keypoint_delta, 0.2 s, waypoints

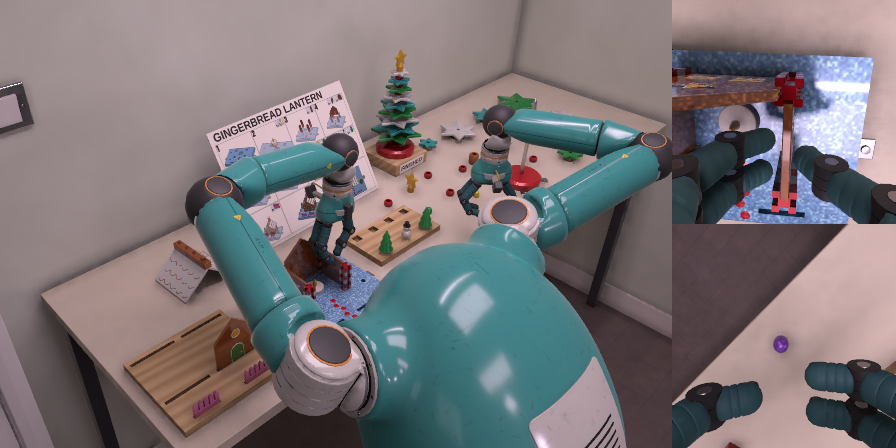R 346 853 1245, 0 100 0, -100 0 -3, 24, tips 0 -21 130, 12 20 130, -12 20 130. L -6 842 1083, -6 100 -5, 73 8 68, 12, tips 0 15 145, 12 -14 147, -12 -15 147. Base. Camera 937, 0 58 82, 100 0 0

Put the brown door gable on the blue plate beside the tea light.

R500500500505500500496500500t500500500i500500500m500500500 L486476481507500501493500501t500503500i500497500m500498500 B500500500
